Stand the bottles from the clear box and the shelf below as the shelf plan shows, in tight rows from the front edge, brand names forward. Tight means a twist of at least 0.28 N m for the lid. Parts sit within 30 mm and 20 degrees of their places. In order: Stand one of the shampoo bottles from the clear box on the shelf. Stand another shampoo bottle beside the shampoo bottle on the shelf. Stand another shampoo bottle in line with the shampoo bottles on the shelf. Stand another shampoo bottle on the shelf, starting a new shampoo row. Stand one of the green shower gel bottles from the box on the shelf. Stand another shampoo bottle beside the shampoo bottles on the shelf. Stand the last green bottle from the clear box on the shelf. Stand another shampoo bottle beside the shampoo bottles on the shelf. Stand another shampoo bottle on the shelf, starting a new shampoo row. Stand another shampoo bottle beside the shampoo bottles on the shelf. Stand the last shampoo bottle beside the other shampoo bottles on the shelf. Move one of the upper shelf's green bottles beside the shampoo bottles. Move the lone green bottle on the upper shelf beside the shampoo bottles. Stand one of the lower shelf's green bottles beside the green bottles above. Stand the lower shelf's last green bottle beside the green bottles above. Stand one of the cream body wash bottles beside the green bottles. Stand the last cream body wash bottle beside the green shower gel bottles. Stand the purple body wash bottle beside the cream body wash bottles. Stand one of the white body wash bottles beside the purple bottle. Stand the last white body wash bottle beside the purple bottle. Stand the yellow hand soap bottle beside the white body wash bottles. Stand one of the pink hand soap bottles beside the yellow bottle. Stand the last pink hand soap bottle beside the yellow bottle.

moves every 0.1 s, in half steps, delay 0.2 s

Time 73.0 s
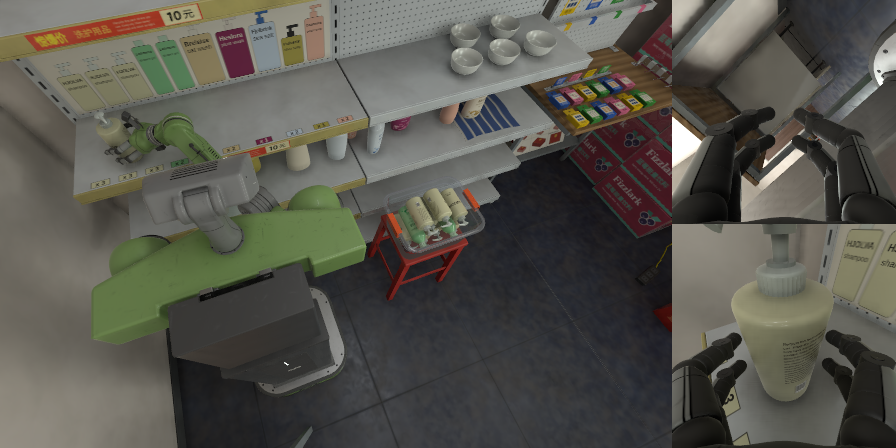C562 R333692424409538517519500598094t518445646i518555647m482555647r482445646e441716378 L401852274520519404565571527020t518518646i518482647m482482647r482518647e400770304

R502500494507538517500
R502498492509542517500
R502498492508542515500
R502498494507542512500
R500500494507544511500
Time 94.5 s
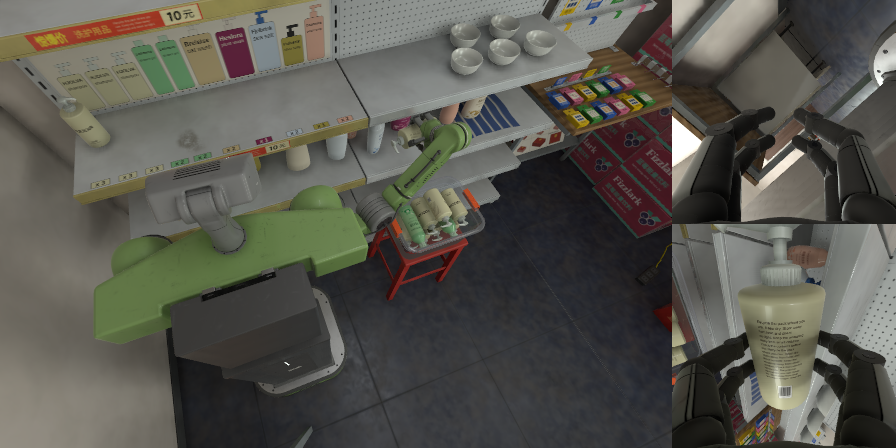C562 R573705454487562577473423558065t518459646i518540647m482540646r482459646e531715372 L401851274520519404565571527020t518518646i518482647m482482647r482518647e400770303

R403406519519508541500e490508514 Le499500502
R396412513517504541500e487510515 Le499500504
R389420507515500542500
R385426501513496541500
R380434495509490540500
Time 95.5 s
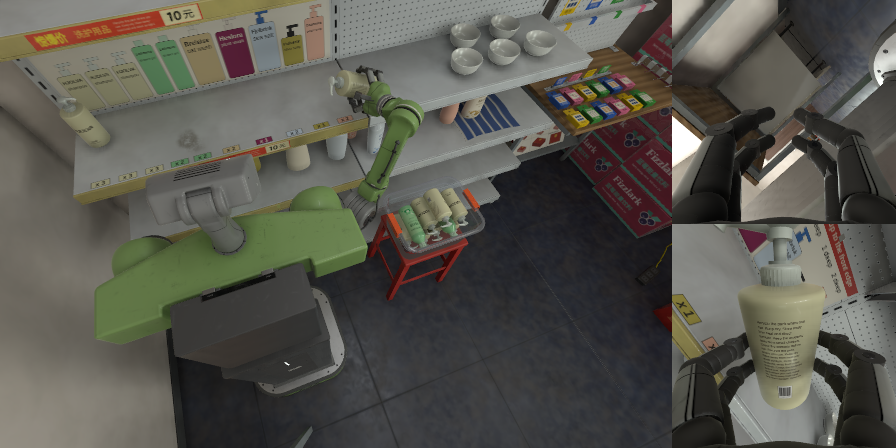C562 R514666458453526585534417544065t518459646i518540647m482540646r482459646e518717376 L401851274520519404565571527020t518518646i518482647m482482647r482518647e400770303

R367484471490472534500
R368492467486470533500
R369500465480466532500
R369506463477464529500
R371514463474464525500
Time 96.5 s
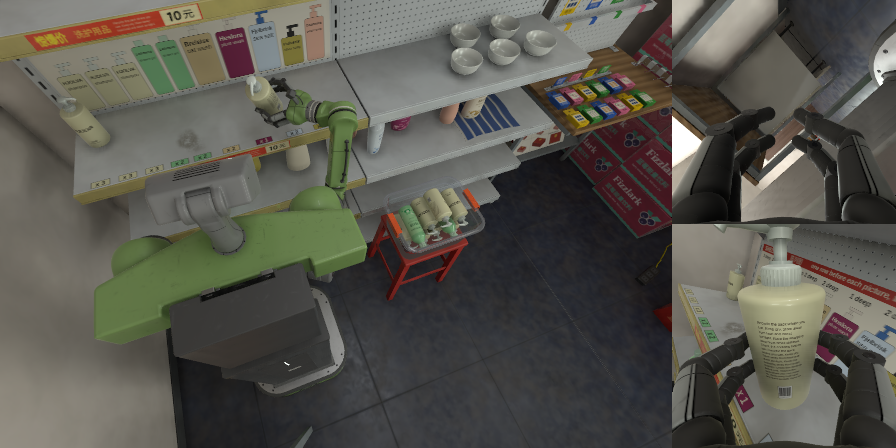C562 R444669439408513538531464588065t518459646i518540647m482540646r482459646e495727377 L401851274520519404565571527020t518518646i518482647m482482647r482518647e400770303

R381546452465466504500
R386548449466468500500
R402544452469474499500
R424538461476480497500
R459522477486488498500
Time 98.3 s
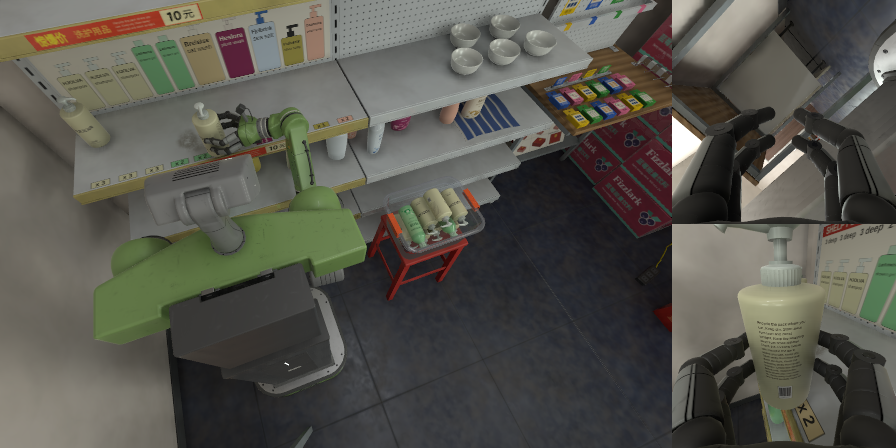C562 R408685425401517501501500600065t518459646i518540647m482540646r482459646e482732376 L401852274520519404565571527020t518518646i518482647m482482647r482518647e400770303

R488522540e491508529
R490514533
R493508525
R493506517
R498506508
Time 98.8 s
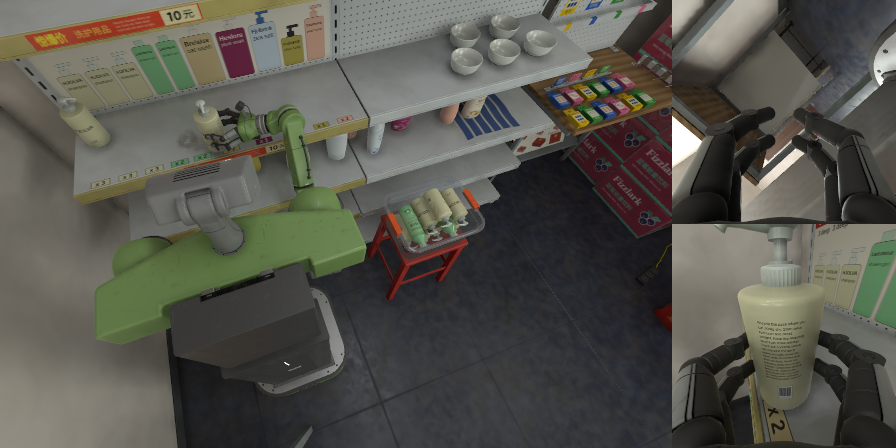C562 R404690435401517500500500600065t518459646i518540647m482540646r482459646e480734382 L401851274520519404565571527020t518518646i518482647m482482647r482518647e400770303

R499508502
hold
R501500498501500498500
hold
R502500499
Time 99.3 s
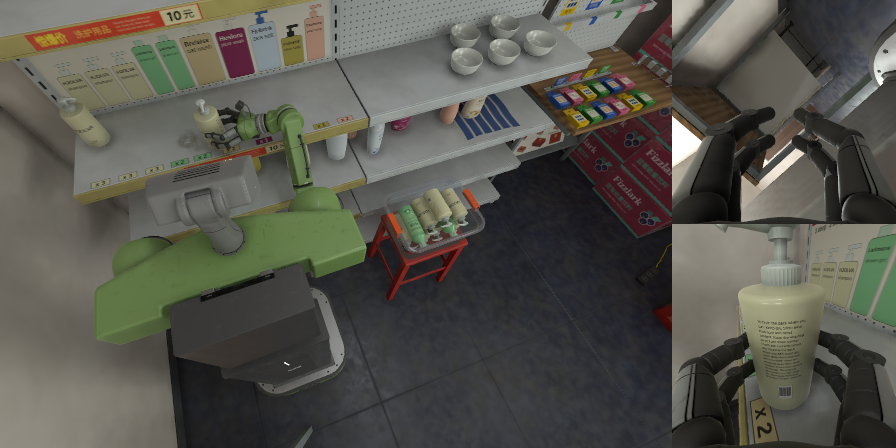C562 R403692437401517501500499600065t518459646i518540647m482540646r482459646e480734383 L401851274520519404565571527020t518518646i518482647m482482647r482518647e400770303

R501496498i501464490m501464490r501536491
hold
hold
hold
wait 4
Rt500525495i501465491m501466491r501534492
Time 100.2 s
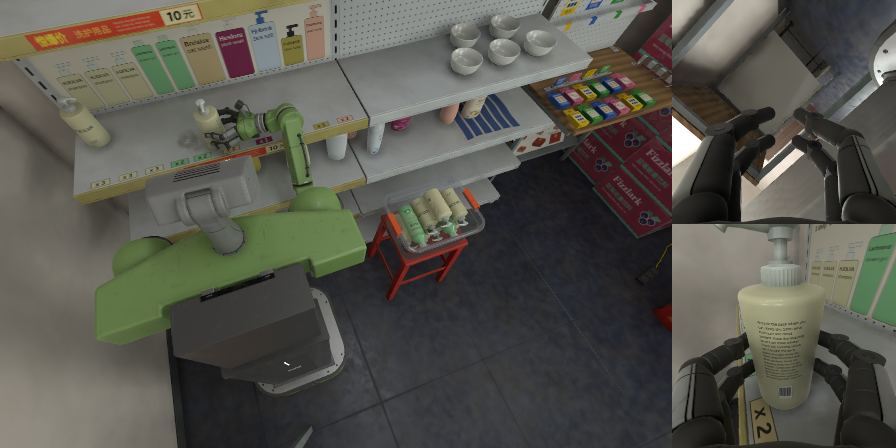C562 R403692437402518501500499600065t518459646i518540647m482540646r482459646e480734383 L401851274520519404565571527020t518518646i518482647m482482647r482518647e400770303

R501498498t500512499i501483498m501483498r501517498
Rt500499500i500500501m500500501r500500501
Ri500501500m500501500r500499500
Rt500499500i500501500m500501500r500499500
Rt500498500i500501500m500501500r500498500
Rt500497500i500502500m500502500r500497500
Rt500492500i500509500m500509500r500492500
Rt500489500i500512499m500512499r500489499
hold
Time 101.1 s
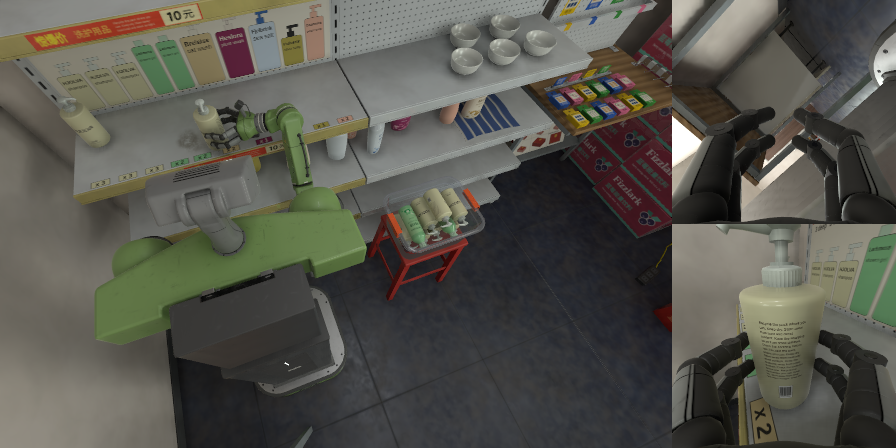C562 R403692437402518501500499600073t518455646i518544647m482544647r482455647e480734383 L401851274520519404565571527020t518518646i518482647m482482647r482518647e400770303

Rm500505500r500495500
hold
hold
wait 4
R501500496500508500500
R502502492500522500500
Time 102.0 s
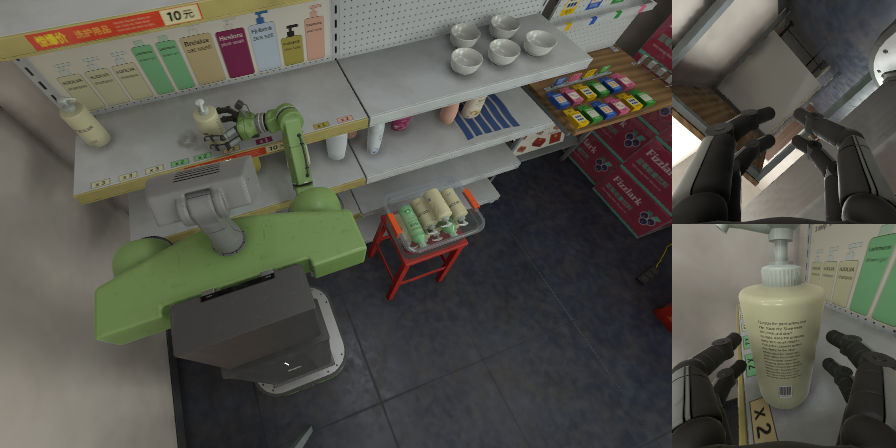C562 R403692437402518501500499600094t518445646i518555646m482555647r482445647e480734383 L401851274520519404565571527020t518518646i518482647m482482647r482518647e400770303

R501502490500536500500
R502500488500544500500
R501498490500546500500
R498496491502544501500
R497498495502542501500
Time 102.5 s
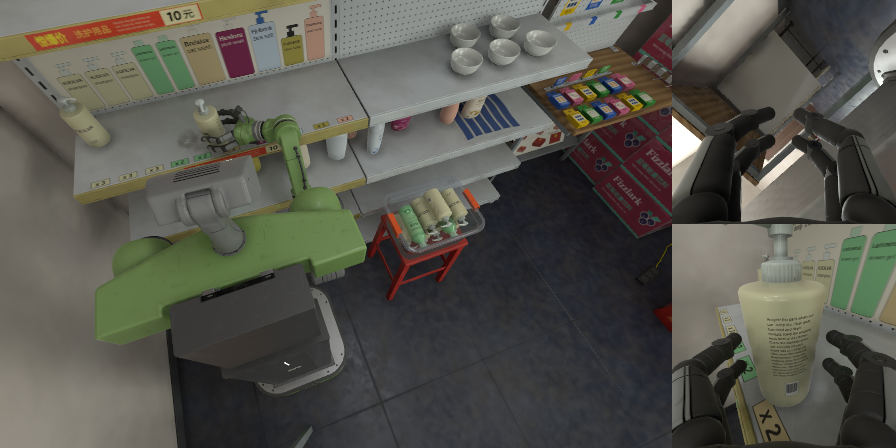C562 R404693437405518527527500596095t518445646i518555646m482555647r482445647e480740371 L401851274520519404565571527020t518518646i518482647m482482647r482518647e400770303

R497500495500540500500
R499500496500540500500
R499498496500538500500
R499500496500538500500
R497498495500538500500
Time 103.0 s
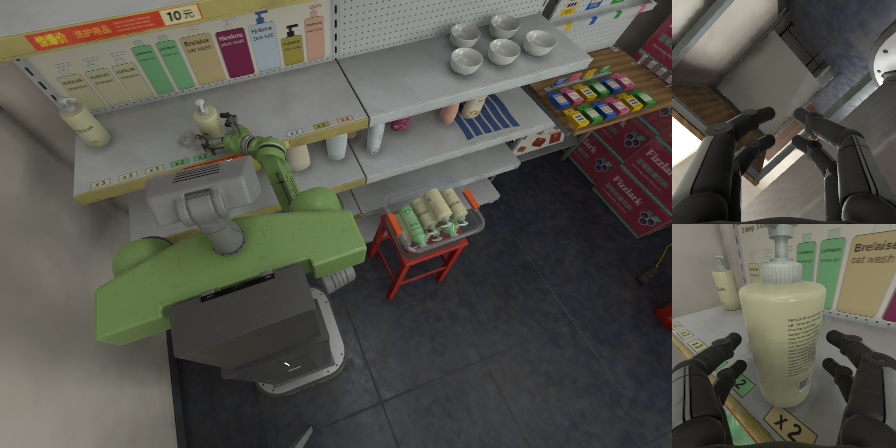C562 R403692436421517559560500580095t518445646i518555646m482555647r482445647e478743361 L401851274520519404565571527020t518518646i518482647m482482647r482518647e400770303

R497500497501538498500
R497500497501540498500
R497500497500542500500
R497498497500546500500
R497500497500552500500
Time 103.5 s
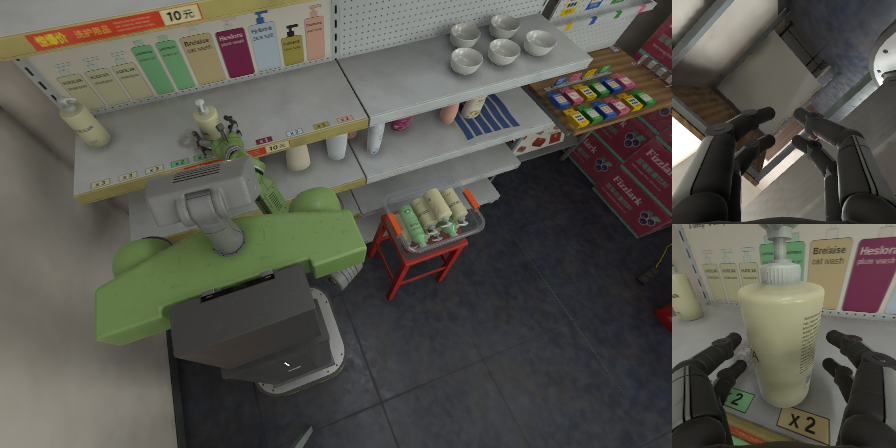C562 R403692436446518582583500555095t518445646i518555646m482555647r482445647e472743357 L401851274520519404565571527020t518518646i518482647m482482647r482518647e400770303

R495500496502556501500
R492498498502560499500
R492498500501562498500
R494498498500556500500
R496498499500546500500
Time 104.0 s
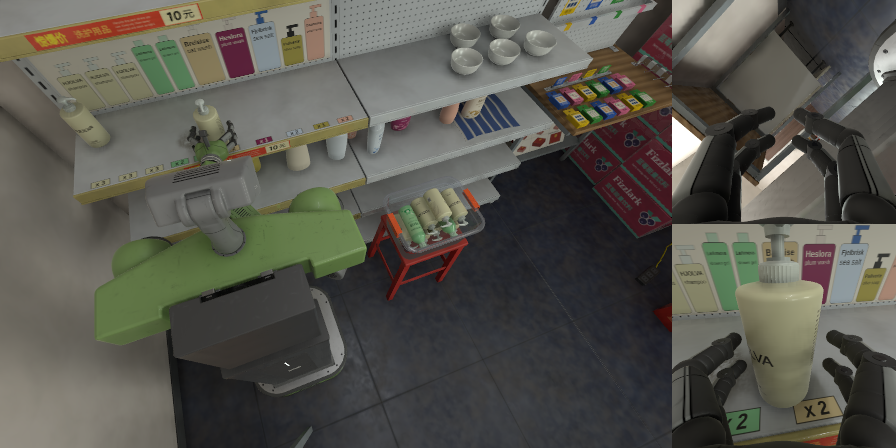C562 R402692436491517598600499510095t518445646i518555646m482555647r482445647e454737357 L401851274520519404565571527020t518518646i518482647m482482647r482518647e400770303

R500496500500530500500
R502498501500514500500
R504500499
hold
hold
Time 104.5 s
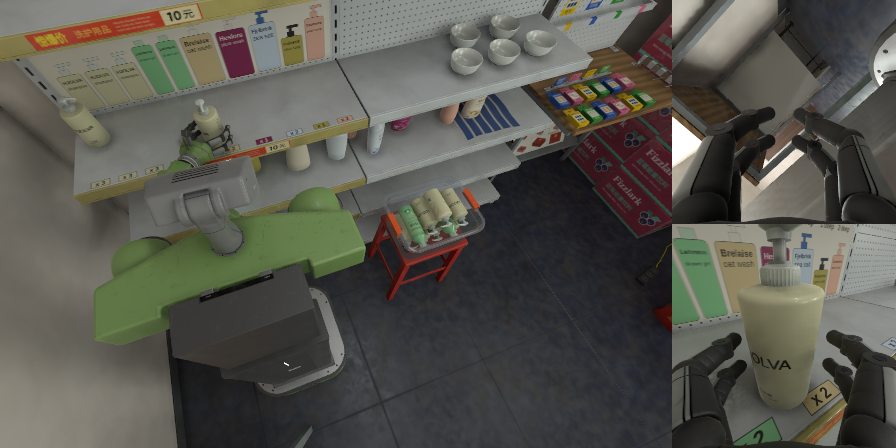C562 R402692436520517596598499480095t518445646i518555646m482555647r482445647e445732358 L401852274520519404565571527020t518518646i518482647m482482647r482518647e400770303

hold
hold
R504498501
hold
hold
Rt500502500i500498500
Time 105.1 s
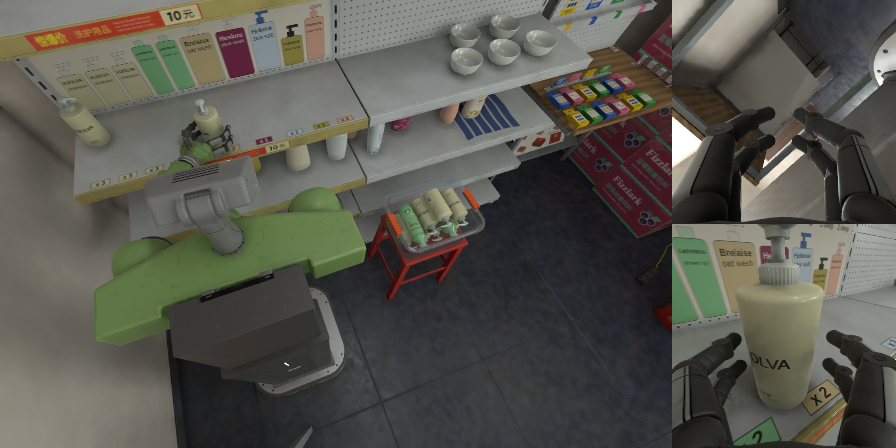C562 R402692436519518597598499480095t518445646i518555646m482555647r482445647e445733358 L401852274520519404565571527020t518518646i518482647m482482647r482518647e400770303

Rt500509500i500494500m500495500r500505500
Rt500508500
Rt500503500i500494500m500495500r500505500
Ri500494500m500495500r500505500
Rt500499500i500494500m500495500r500505500
Rt500501500i500494500m500495500r500505500
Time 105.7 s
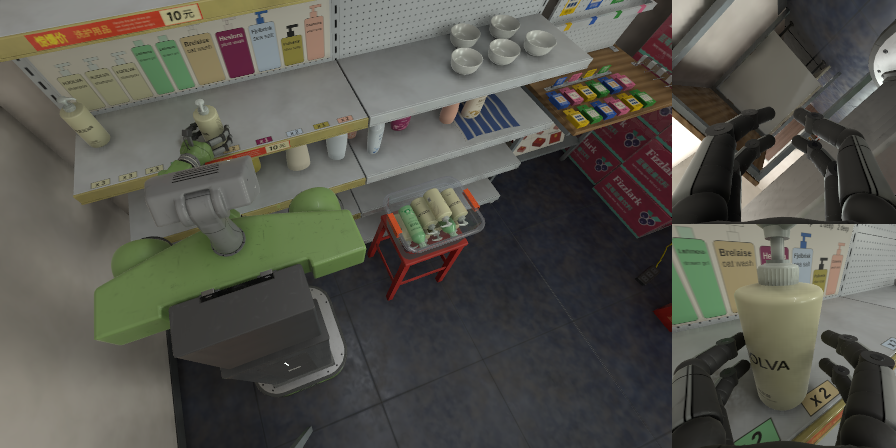C562 R402692436519518597598499480080t518452646i518548646m482549647r482451647e445733358 L401852274520519404565571527020t518518646i518482647m482482647r482518647e400770303

Rt500503500i500494500m500495500r500505500
Rt500504500i500495500m500495500r500505500
Rt500504500i500495500m500495500r500499500
Rt500504500i500495500m500495500r500499500
Rt500500501i500500501m500495500
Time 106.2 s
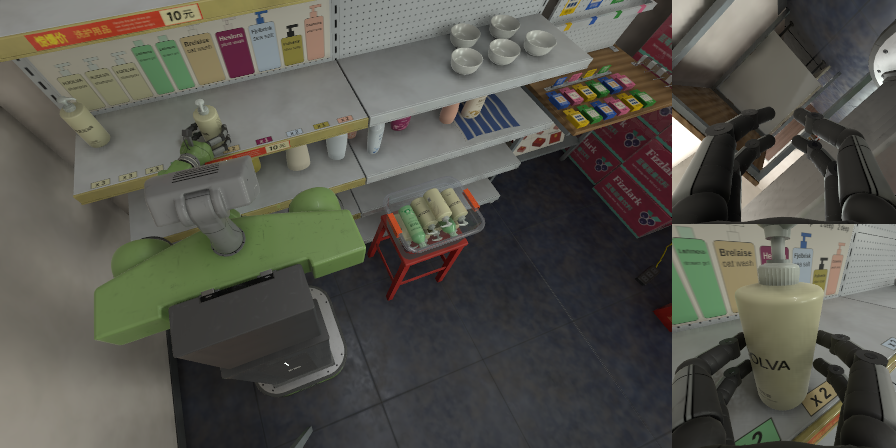C562 R402692436519518597598499481069t518455646i518540646m482541647r482454647e445733358 L401852274520519404565571527020t518518646i518482647m482482647r482518647e400770303

Rm500495500
Rt500506500i500492500m500493500r500508500
Rt500517497i500477495m500480496r500523497
Rt500526495i500466490m500467491r500536493
Rt500527494i500464489m500464489r500537491
Rr500536492
Rt500526495
Ri500464489
hold
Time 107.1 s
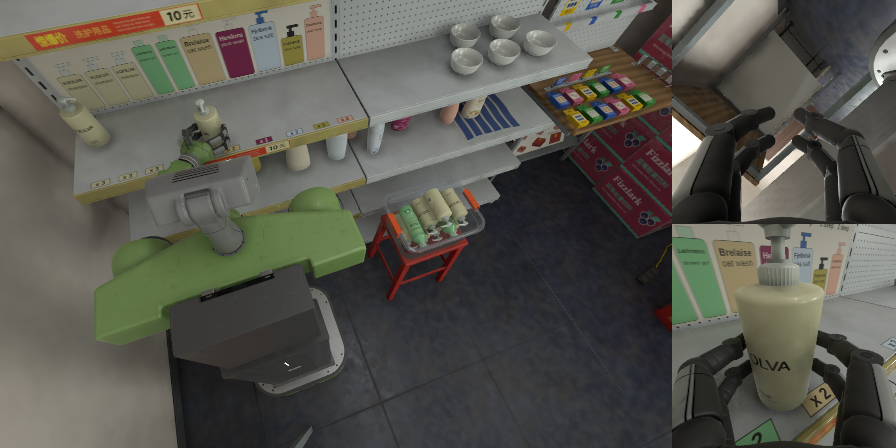C562 R402692436519518596598499480065t518457646i518538646m482538646r482457646e445732359 L401852274520519404565571527020t518518646i518482647m482482647r482518647e400770303

hold
hold
hold
R504498495
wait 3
R501488498
R499474498
R482460497501492502500
R457456496499482502500
